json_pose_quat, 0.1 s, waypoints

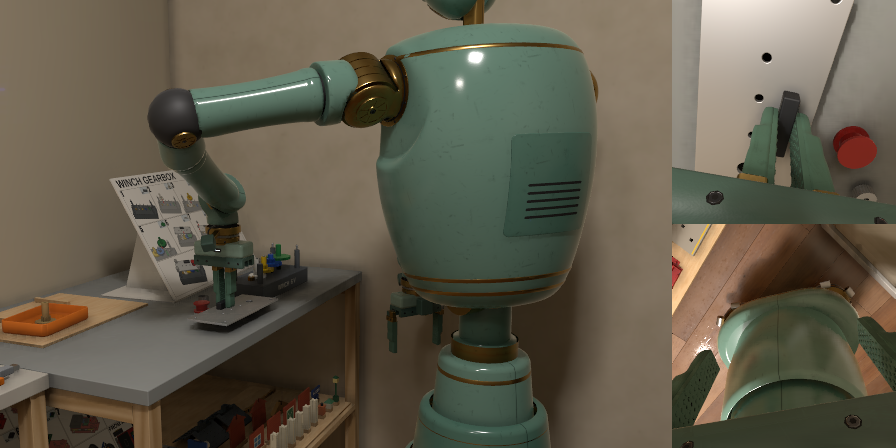R 283 -39 683, 0 0 -100, 0 -100 0, 110. L 307 407 835, 0 0 -100, 79 61 0, 12. Base. Camera -1004 871 1202, 87 -47 -15, -48 -88 0
{"right": {"position": [0.283, -0.039, 0.683], "rotation": [0.000, 1.000, 0.000, 0.000], "gripper": 0.110}, "left": {"position": [0.307, 0.407, 0.835], "rotation": [0.003, 0.440, 0.898, -0.001], "gripper": 0.012}, "base": [0.000, 0.000, 0.000]}

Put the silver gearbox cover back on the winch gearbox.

{"left": {"position": [0.308, 0.407, 0.887], "rotation": [-0.001, 0.440, 0.898, -0.002], "gripper": 0.000}}
